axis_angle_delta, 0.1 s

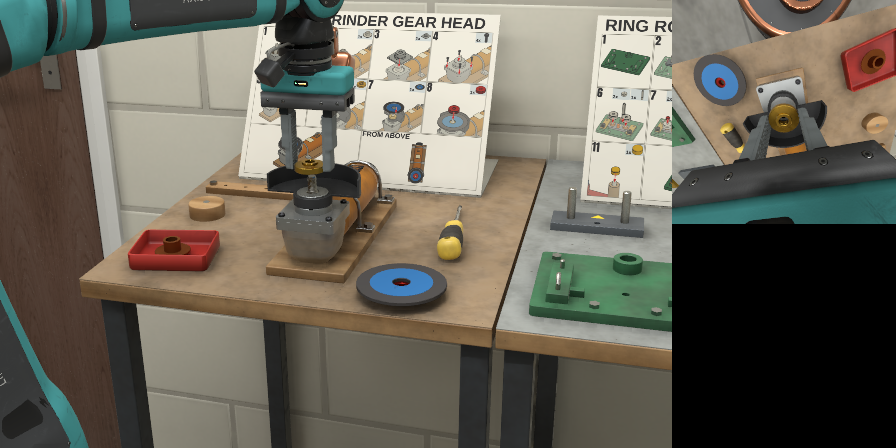R 371 -254 152, 0 1 -100, 25 97 0, 39. Camera -780 -347 532, 92 5 -38, 4 -100 -3

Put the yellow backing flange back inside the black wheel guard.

position: 0.1 -0.1 -1.2; rotation: -0.94 -0.22 0.26 0.3; gripper: 0.0
